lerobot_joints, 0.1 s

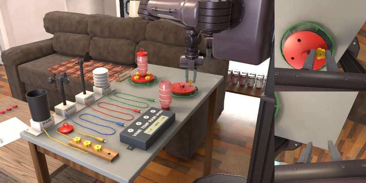R joints 104 75 -115 124 -78 -4 105, 365 -315 122, 0 0 -100, 54 -84 0, 38. L joints 91 -7 -110 93 -69 -1 131, 340 -99 64, 0 0 -100, -86 -50 0, 25. Torso joints 711. Base. Camera -325 987 577, 63 -66 -41, -73 -68 -4
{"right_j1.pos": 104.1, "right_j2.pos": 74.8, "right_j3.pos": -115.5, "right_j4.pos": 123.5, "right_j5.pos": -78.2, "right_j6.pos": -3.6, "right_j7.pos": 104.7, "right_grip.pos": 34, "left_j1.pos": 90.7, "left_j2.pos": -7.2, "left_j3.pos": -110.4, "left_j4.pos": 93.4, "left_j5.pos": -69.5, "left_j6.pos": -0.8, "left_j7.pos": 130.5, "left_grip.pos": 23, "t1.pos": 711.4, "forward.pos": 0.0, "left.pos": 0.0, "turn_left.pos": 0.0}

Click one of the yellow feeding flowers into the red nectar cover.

{"right_j1.pos": 104.1, "right_j2.pos": 74.8, "right_j3.pos": -115.5, "right_j4.pos": 123.5, "right_j5.pos": -78.2, "right_j6.pos": -3.6, "right_j7.pos": 104.7, "right_grip.pos": 34, "left_j1.pos": 90.2, "left_j2.pos": -7.3, "left_j3.pos": -110.9, "left_j4.pos": 93.0, "left_j5.pos": -69.1, "left_j6.pos": -1.1, "left_j7.pos": 130.3, "left_grip.pos": 0, "t1.pos": 711.4, "forward.pos": 0.0, "left.pos": 0.0, "turn_left.pos": 0.0}
